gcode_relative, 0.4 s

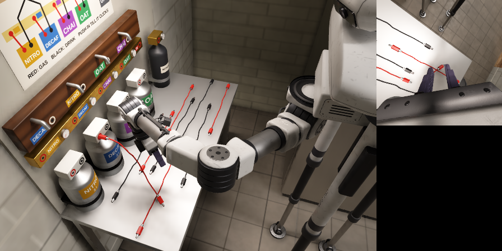R 669 151 184, -36 9 -93, -66 68 33, 28. Base. Camera 356 671 987, 25 -64 -73, -95 -32 -4

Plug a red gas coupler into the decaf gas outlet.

G91 G1 X-12.0 Y-0.6 Z-26.0 A2.9 B0.3 C-15.8 S27.6
